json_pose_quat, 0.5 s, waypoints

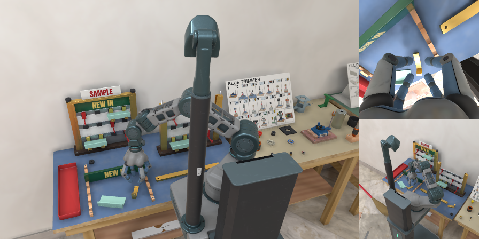R 336 305 88, -9 4 -100, -96 -27 7, 47, tips 0 -33 158, 33 0 158, 0 33 158, -33 0 158. Base. Camera -700 415 1096, 80 -24 -55, -28 -96 2
{"arm": {"position": [0.336, 0.305, 0.088], "rotation": [0.012, 0.795, -0.605, -0.046], "gripper": 0.047, "thumb": [0.000, -0.033, 0.158], "index": [0.033, 0.000, 0.158], "middle": [0.000, 0.033, 0.158], "ring": [-0.033, 0.000, 0.158]}, "base": [0.000, 0.000, 0.000]}

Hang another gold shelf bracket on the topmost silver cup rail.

{"arm": {"position": [0.331, 0.316, 0.063], "rotation": [0.008, 0.843, -0.536, -0.044]}}
